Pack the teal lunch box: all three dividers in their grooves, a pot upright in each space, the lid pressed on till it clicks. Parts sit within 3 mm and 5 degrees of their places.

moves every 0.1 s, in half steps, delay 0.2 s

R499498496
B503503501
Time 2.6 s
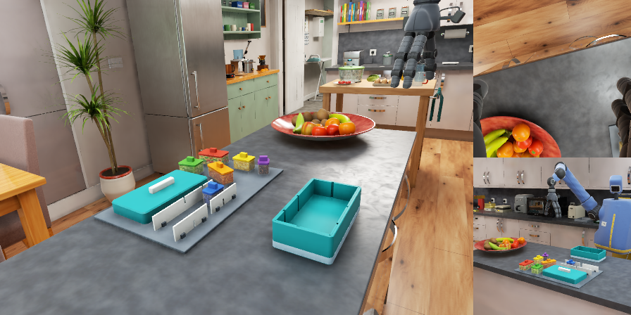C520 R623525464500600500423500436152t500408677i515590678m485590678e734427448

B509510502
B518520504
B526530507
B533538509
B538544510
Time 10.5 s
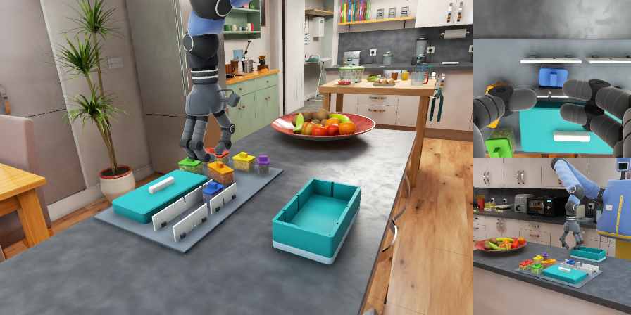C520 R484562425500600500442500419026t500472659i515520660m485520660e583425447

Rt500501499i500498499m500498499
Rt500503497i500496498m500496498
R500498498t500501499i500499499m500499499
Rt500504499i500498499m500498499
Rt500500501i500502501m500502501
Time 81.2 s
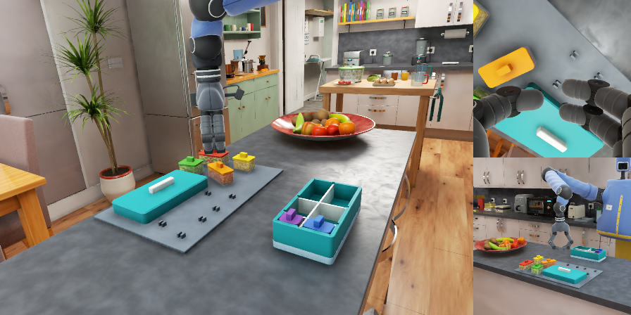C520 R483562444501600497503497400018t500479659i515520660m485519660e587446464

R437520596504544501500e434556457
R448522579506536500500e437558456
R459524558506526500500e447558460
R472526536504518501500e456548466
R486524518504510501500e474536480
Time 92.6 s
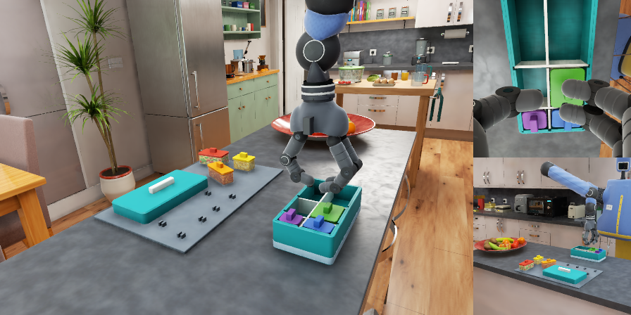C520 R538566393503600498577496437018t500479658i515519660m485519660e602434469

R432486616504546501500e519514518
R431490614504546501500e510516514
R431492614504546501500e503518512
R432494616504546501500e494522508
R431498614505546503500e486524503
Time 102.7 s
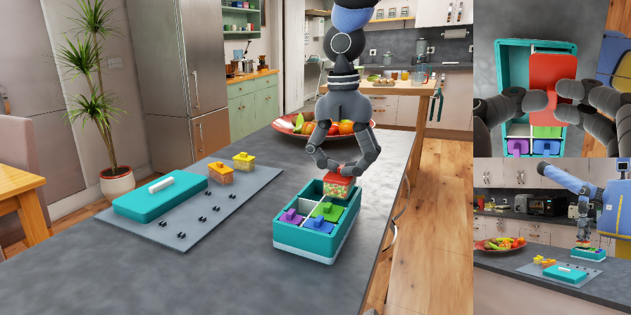C520 R555565402503600498584497446005t500485658i515513660m485513660e618432477

R500508498
R500510498
R499510496
R499508496
R499508496e498504500
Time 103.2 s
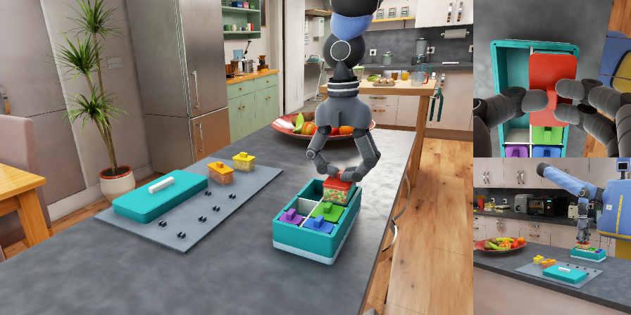C520 R555568403503600498584496446005t500485658i515513660m485513660e617435478

R501508498
R501508498
R500508498
R499510496
R499510496
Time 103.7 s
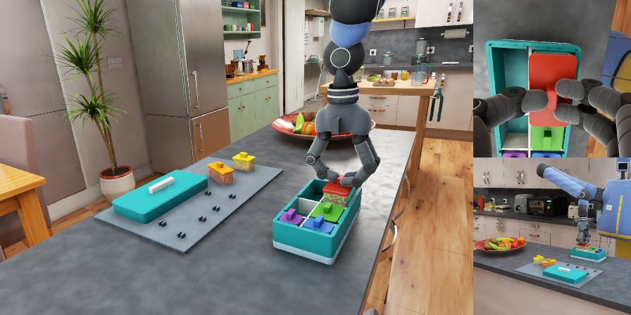C520 R555571403503600498584496446005t500485658i515513660m485513660e616436478

R501510496
R501508498
R501508498
R500508498
R499508496
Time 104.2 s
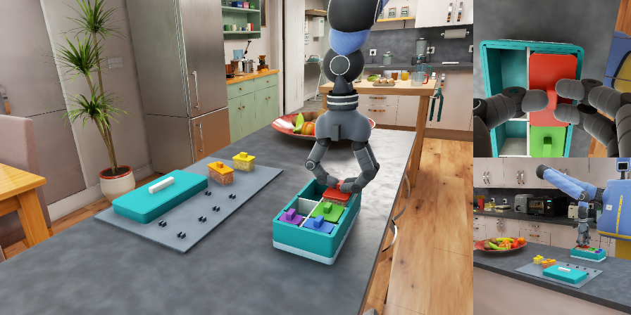C520 R555575403503600498584496446005t500485658i515513660m485513660e614439478

R499508496
R499506496
hold
hold
R501500498t500512494i500489494m500488493
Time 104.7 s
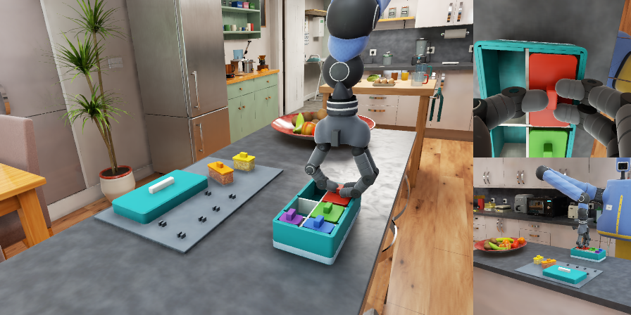C520 R555577403503600498584496446005t500485658i515513660m485513660e613441479

Rt500505497i500495497m500494497
Rt500499500i500500501m500500501
Rt500498500i500502500m500502500
Rt500498500i500503500m500503500
hold
Rt500499500
R499498496
Rm500501500
Rt500499501
hold
Rt500497501i500501500m500501500
R500492498t500495501i500503500m500504500
R500480498t500495501
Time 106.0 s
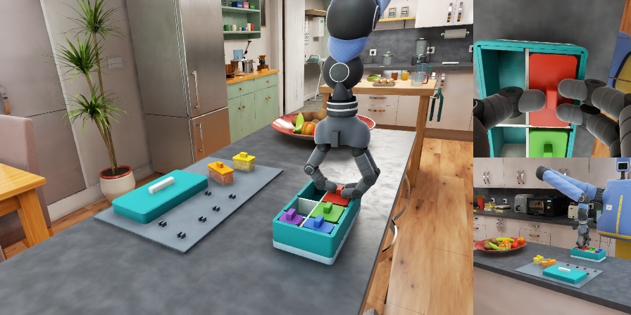C520 R555578403503600498584497446012t500482658i515516660m485516660e613441479

R498464499t500498501
R494452501500498498500t500501500m500501500e519466493
R477448516500490500500i500501500
R455454534500480500500
R433464556500468500500
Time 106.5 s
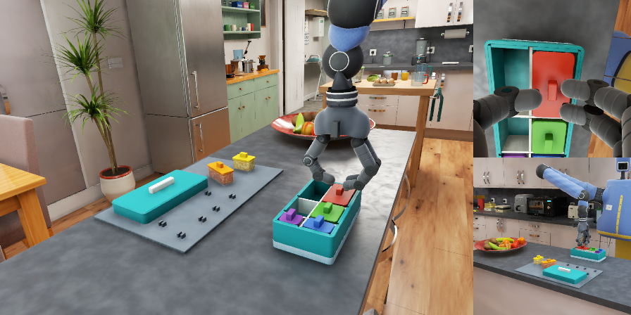C520 R555571403503600498585496447019t500478659i515519660m485520660e615436478

R415472571502460500500e493482487
R406480579502456501500e484484483
R400484580503454503500e477490483
R404490579501454504500e471496482
R403494582501454504500e462500479
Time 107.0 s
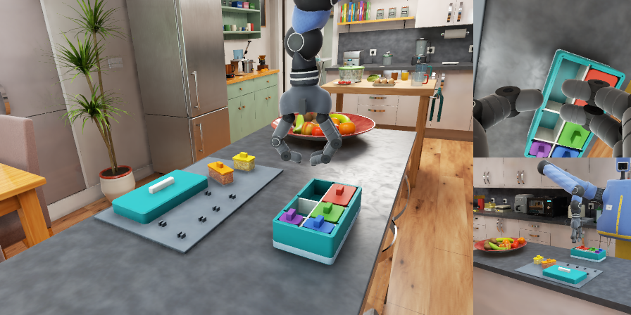C520 R536563418504600499596496474018t500479658i515520660m485520660e615430475

R401500582503454503500e455504476
R402504580503454503500e448510474
R404508579501454504500e446514472
R405512581501454504500e441518471
R413518573503458503500
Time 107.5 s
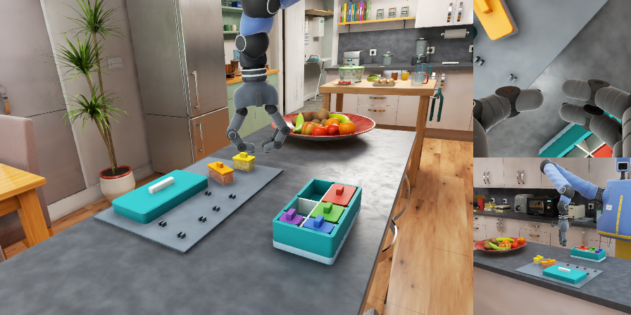C520 R511562440503600499599497515018t500479659i515520660m485520660e605430468

R425522562503464503500
R441526546503472503500e458540488
R457528533503478503500e467554502
R474528521503486503500e479548507
R488524509
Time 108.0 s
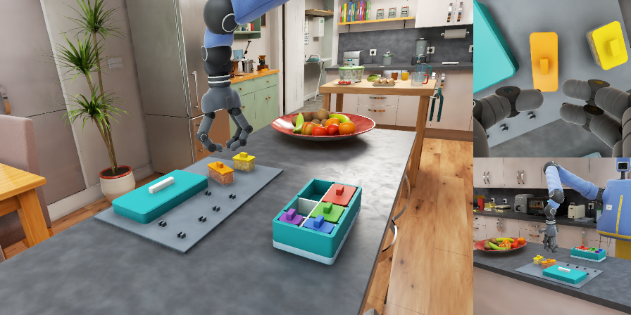C520 R489568457502600499588499548018t500479659i515520660m485520660e591436461

R496512499
hold
R500498494500500500500
hold
R500498498
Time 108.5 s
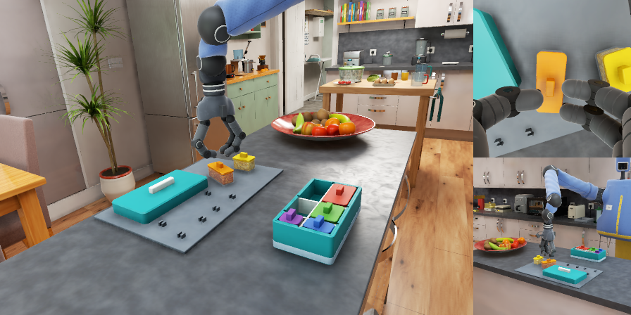C520 R485573461501600500584499554018t500479659i515520660m485520660e588442462

hold
R499502496
R499508494500500502500
R499518494
R497526497500498502500
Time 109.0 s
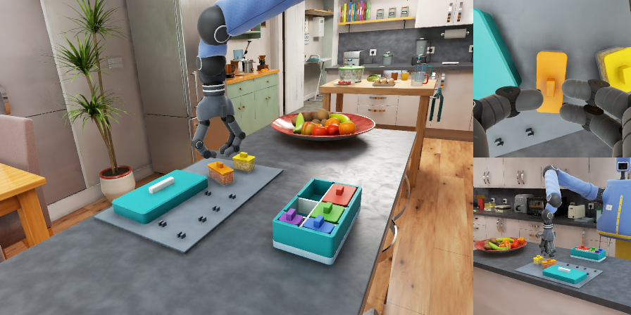C520 R485573461501600500584499554018t500479659i515520660m485520660e588442462

R497526497
R499524496
R501516496
R501510498
hold
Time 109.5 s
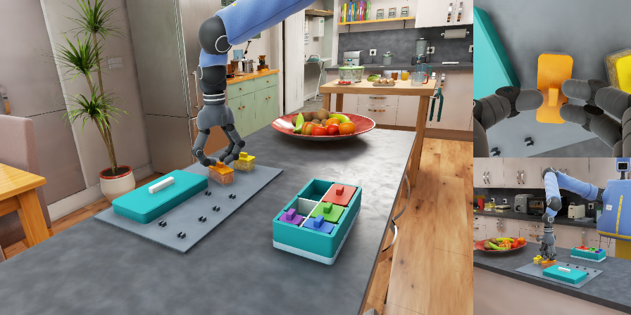C520 R485579460500600500584500555018t500479659i515520660m485520660e587446463

hold
hold
R499498496t500502500i500498500m500498500
Rt500505500i500495500m500495500
hold
Rt500504500i500495500m500495500
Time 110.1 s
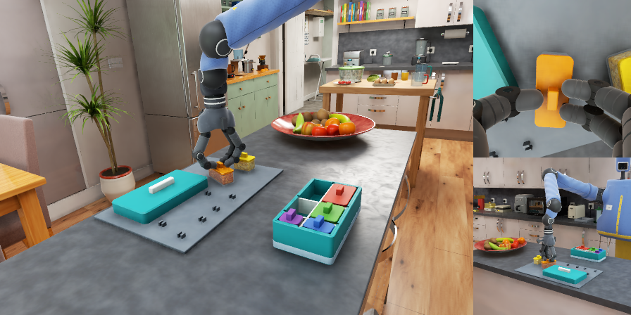C520 R485581460499600500584500554018t500479658i515519660m485519660e587447464

Rt500503500i500495500m500495500
Rt500499499i500499499m500499499
Rt500505496i500495497m500495497
Rt500511492i500491494m500491494
Rt500514492i500489494m500489494
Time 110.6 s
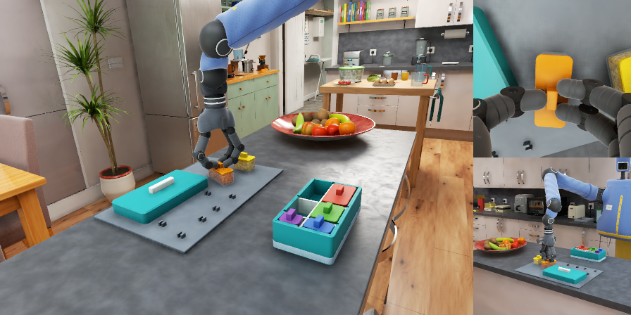C520 R485581460499600500584500554009t500483659i515514660m485514660e587447464

R501488498t500512493
R501476498t500513494i500489495m500489495
R501458498t500513493i500488494
R499440496
R499438496
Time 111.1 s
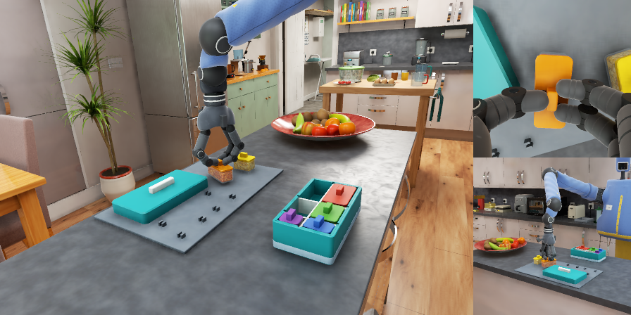C520 R485578460499600500584501555006t500485657i515513659m485513659e587446464

R500450498
R501472498
hold
R500496498
hold
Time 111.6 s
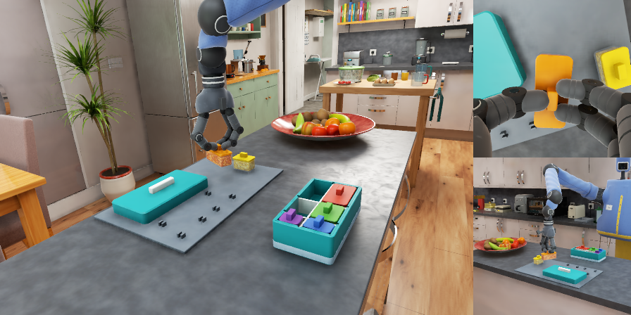C520 R485567460499600500584501555006t500485657i515513660m485513659e590439462

hold
R503488495500502500500
R506478492
R520468481500510500500
R536460464500522498500
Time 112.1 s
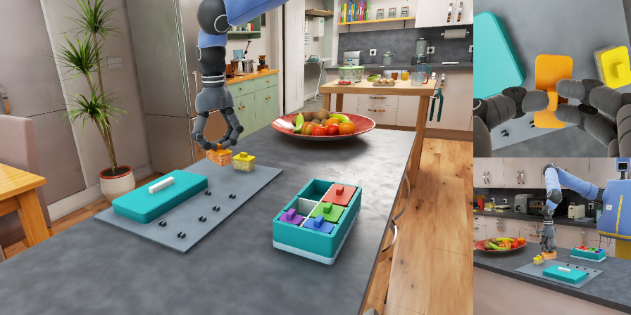C520 R485566460499600500584501554006t500485657i515513660m485513659e590439462

R558458442500534498500
R578462425501544498500e551476524
R590470416501550498500e554482528
R597478410499554496500e553492530
R597486408497556497500e549502531
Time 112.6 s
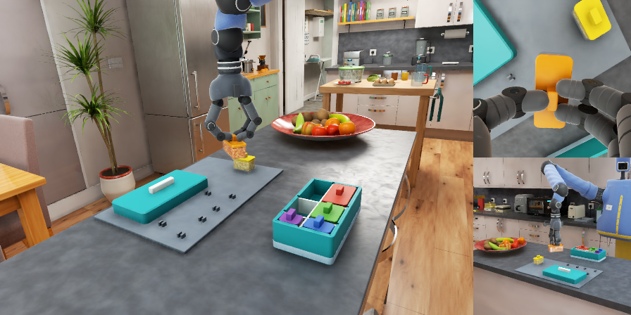C520 R499557448500600501596500529006t500485657i515513660m485513659e600432467

R599490407497558495500e544506528
R599496407499556494500e538510528
R597502408499556494500e531514525
R590510414497552497500e524518523
R580516424497546497500e517522518
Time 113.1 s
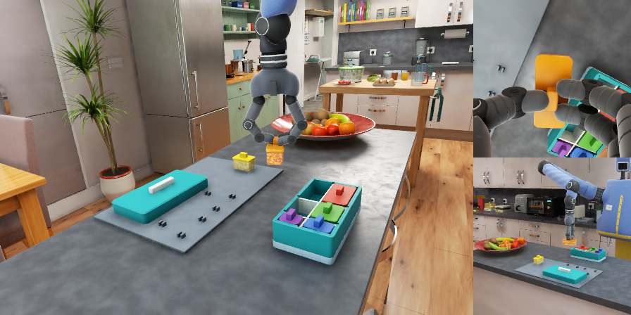C520 R526555425501600501598499479006t500485657i515513659m485513659e614431474

R564522441497536497500e508524515
R547530455497526495500
R526530471497516497500
R511524485t500512493m500488493
R502512493
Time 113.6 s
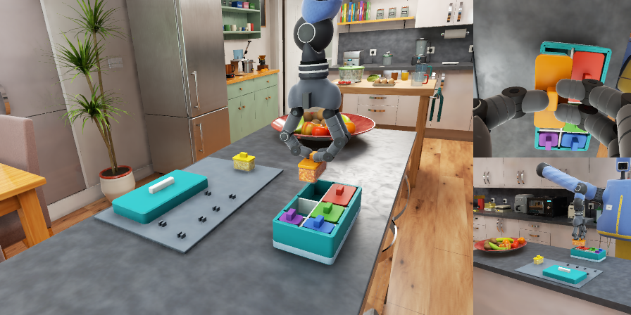C520 R543560411503600499585497447006t500485657i515513659m485513659e617435478

hold
R499498496
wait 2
R500500498
R501506498
R502508500502500500500
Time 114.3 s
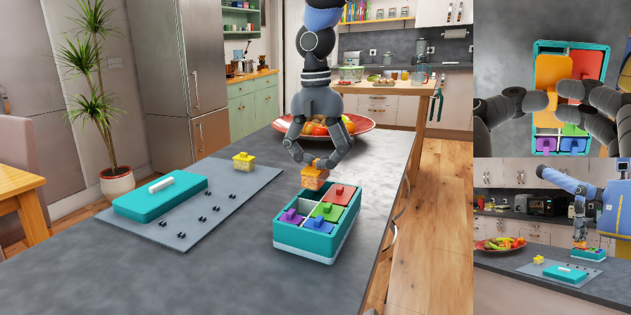C520 R543563410503600498584496446006t500485657i515513659m485513659e616438479

R502508500
R501508498502498501500
R501510498
R501510498
R501510498
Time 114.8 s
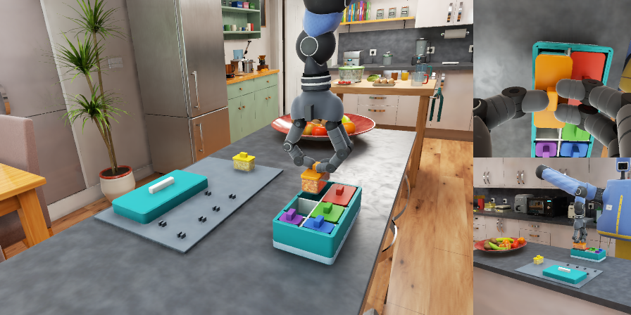C520 R544566410503600499585497447006t500485657i515513659m485513659e615439479

R501510498
R500508498
R499508496
R499508496
R501510498
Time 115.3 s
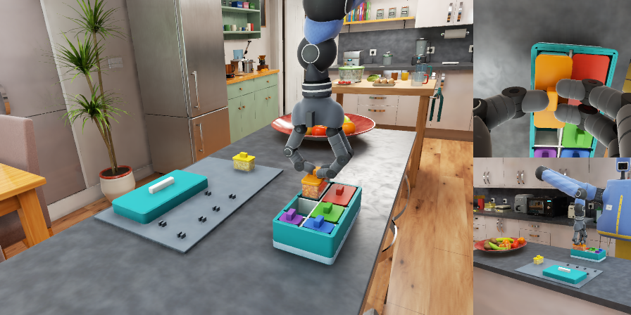C520 R544569410503600499585497447006t500485657i515513659m485513659e614441480

R500508498
R500508498
R499508496
R501510496
R501510498
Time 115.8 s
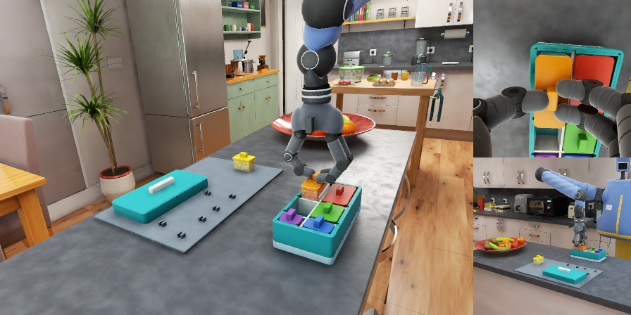C520 R544572410503600499585497447006t500485657i515513659m485513659e613444480

R500510498e498506500
R500508498
R499508496
R501510496
R501510498
